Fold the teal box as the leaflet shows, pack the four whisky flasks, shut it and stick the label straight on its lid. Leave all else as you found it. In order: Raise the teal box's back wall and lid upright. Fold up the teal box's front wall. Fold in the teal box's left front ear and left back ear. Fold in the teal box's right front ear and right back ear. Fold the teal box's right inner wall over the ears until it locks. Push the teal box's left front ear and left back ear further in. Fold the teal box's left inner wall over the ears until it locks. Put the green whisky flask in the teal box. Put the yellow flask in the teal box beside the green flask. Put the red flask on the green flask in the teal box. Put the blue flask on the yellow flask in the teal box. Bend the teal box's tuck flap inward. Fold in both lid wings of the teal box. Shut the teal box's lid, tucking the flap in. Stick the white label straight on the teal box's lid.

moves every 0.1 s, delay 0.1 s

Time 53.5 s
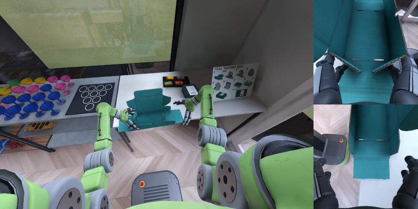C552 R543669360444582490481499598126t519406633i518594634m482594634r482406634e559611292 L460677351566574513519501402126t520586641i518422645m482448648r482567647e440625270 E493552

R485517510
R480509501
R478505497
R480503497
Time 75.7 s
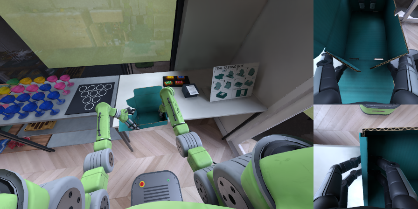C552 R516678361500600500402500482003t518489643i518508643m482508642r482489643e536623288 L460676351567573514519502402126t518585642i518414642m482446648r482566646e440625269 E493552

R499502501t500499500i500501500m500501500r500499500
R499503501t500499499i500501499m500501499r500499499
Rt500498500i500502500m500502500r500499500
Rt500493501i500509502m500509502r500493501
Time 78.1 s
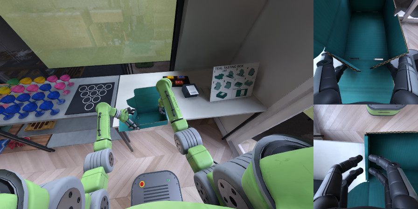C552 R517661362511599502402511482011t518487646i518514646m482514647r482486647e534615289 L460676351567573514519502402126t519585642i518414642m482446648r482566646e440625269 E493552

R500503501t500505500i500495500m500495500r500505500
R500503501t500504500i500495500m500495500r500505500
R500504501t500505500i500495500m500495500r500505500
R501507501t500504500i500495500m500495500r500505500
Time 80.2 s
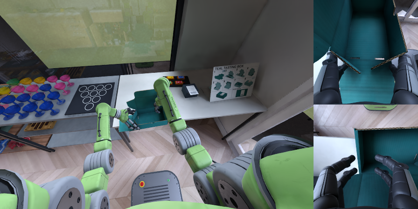C552 R509658364504600509402506482051t518466647i518533647m482533647r482467646e532616289 L460676352566573515520503402126t519584643i518420645m482448648r482569644e440625269 E493552

R476527506505500505500
R489538503503500503500
R497542501 L503515495
R500536500 L503510495
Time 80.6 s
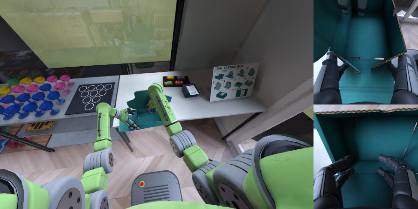C552 R497668366497599517402500482059t518462647i518538646m482538647r482462646e530622288 L461676352566573515519502402126t519583643i518420645m482447648r482568645e440625269 E493552

R501527500 L502504495
R501521500 L496501496497500502500
R501517499 L489500496498501504500i500508504r500505500
R502517497 L484499496498501505500i501505502r500511498
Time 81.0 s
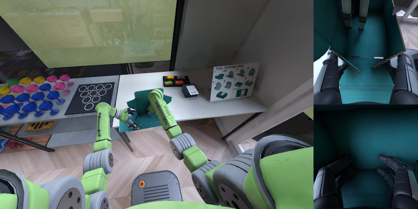C552 R497679366497598517402500482059t518462646i518537646m482538647r482462646e530625286 L460676350565574513519501402126t520581645i518422647m482446649r482558648e440624268 E493552

R502517497i500501502 L480499499498500506500i500504502r500509498
L478500501498500506500r500502499
Rt500501501 L480500500499501506500
Ri500502503 L488500500
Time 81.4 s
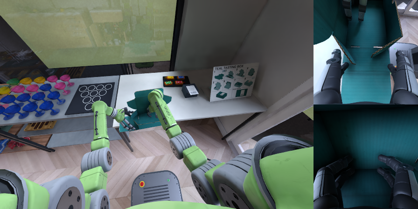C552 R497679367497598517402500482060t518461646i518537645m482538647r482462646e530625287 L451676350559580511519500402126t520580645i518430650m482448649r482567646e438622270 E493552

hold
Rt500502502i500503503
hold
Ri500504503
R502518497t501502501
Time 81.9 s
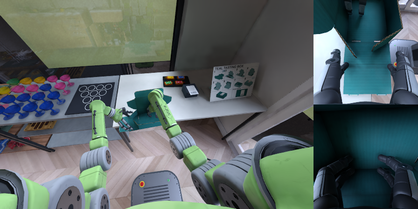C552 R497679367497599517402500482059t518462647i518537646m482538647r482462646e530625288 L448676349557582511518500402126t520580645i518429650m482448649r482566646e438622271 E493552

Lt499500498i500492496m500512499r500488501
Ri500504503 Lt499491503i500494497r500479503
Ri500505503 Lt499489504m500511499r500480503
Rt500502500 Lt500485505i500495497m500508498r500483500
Lt500488503r500489499
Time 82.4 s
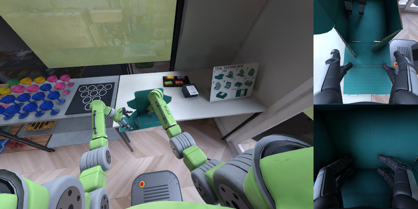C552 R496679368497599517402500481059t519461647i518537647m482538647r482462646e530625288 L448676349557582511518500402126t519573647i518427649m482459648r482549649e438622271 E493552

Lt500491501i500494497r500492498
Ri500506502 Lt500491500r500495498
Rt500503500 Lt500490500r500497499
Lt500488499
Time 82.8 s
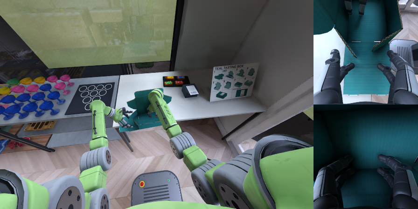C552 R497679368496599517402499481059t519462647i518537647m482538647r482462646e530625288 L448676349557582511518500402116t519559650i518426648m482464646r482538647e438622271 E493552

Ri500506502 Lt500487498
Ri500506502 Lt500487497
Lt500489497
Ri500506502
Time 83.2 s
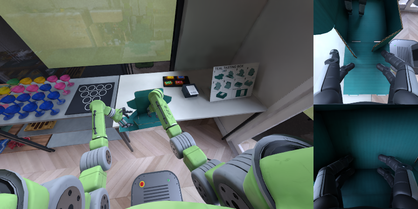C552 R497679368496599517402499481059t519462647i518538646m482538647r482462646e530625288 L448676349557582511518500402101t519542648i518425648m482464646r482536647e438622271 E493552

hold
Rt500502500i500507502 Li500492496
hold
Li500498499
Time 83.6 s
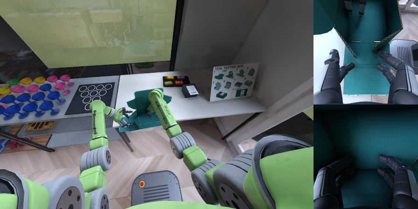C552 R497679368496599517402499481059t519462646i518538646m482538647r482462646e530625288 L448676349557582511518500402096t519536646i518424648m482464646r482536647e438622271 E493552

Li500503501
Ri500507503
Li500505502
Li500508502
Rt500502501 Li500508503
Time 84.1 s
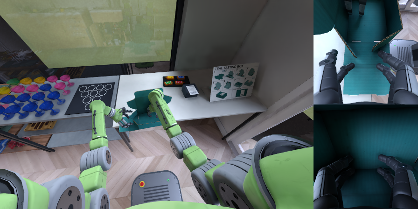C552 R497679368496599517402499481059t519462646i518537646m482538647r482462646e530625288 L448676349557582511518500402095t519536646i518425647m482464646r482536647e438622271 E493552

Ri500508503 Li500508502
Li500508502
hold
Li500507501
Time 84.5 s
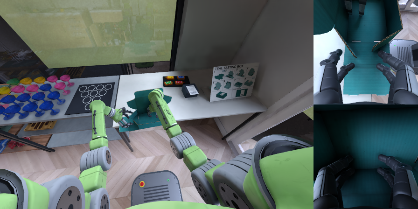C552 R497679368496599517402499481059t519462647i518537647m482538647r482462646e530625288 L448676349557582511518500402084t519536646i518436650m482464646r482536647e438622271 E493552

Rt499502501 Li500506500
Ri500509502 Li500494496
Li500506500
Li500509500
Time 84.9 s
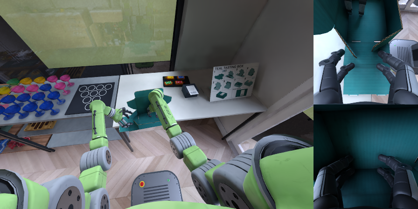C552 R497679368496599517402499482059t518462647i518538647m482538647r482462646e530625288 L448676349557582511518500402081t519536646i518438649m482464646r482536647e438622271 E493552

Rt500501500 Li500512501
Li500509500
Ri500509502 Li500508499
Li500507499
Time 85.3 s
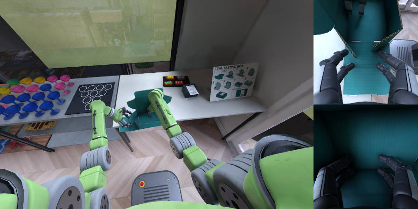C552 R497679368496599517402499482059t518462647i518538646m482538647r482462646e530625288 L448676349557582511518500402069t519536646i518451650m482464646r482536647e438622271 E493552

Li500507498
Li500507498
Li500507498
Rt500501500i500510502 Li500505498
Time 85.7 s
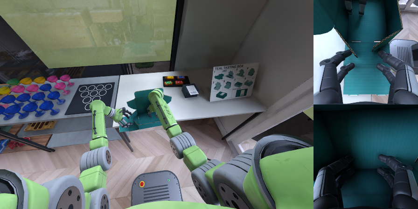C552 R497679368496599517402499481059t518462647i518538646m482538647r482462646e530625288 L448676349557582511518500402060t519536646i518460648m482464646r482536647e438622271 E493552

hold
hold
L510501502i500501500
Rt500500501 L520501504
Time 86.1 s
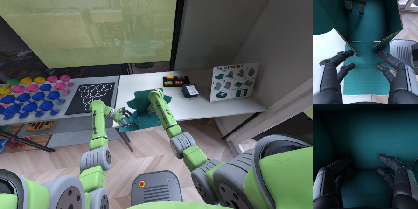C552 R497679367496599517402499481059t518462646i518538646m482538647r482462646e530625288 L448676349557582511518500402057t519536646i518463646m482464646r482536647e438622271 E493552

L524501504500499500500i500502500
L524501504
L525501504
Ri500511502 L525501504t500501501i500501501
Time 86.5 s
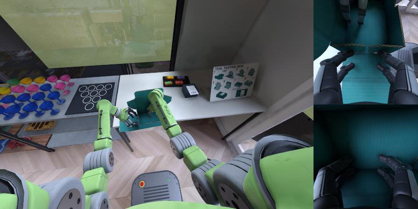C552 R497679368496599517402499481059t518462646i518538646m482538647r482462646e530625288 L459676351557582511519500402055t519536646i518464646m482464646r482536647e441623270 E493552

L524502504499499500500
L523501504t499501501i500499501
L516501498i500496500
L507501492i500494500
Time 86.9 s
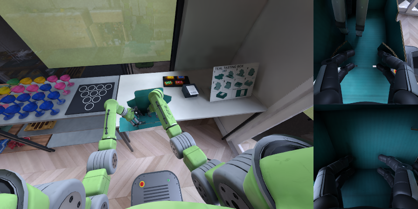C552 R497679368496599517402499481059t518462646i518538646m482538647r482462646e530625288 L468676352556582511520500402054t518536647i518466647m482464646r482536647e444623269 E493552

Ri500511502 L502501493
L500501499
L499502506
L497502512
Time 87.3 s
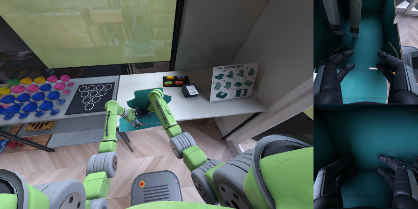C552 R497679368496599517402499481059t518462647i518538646m482538647r482462646e530625288 L469676350557582511520500402058t518536647i518462647m482464646r482536647e445624267 E493552

L497501515
Ri500512502 L497500514t502500498i500504499
L498500509i500505498
Lt502500497i500505498
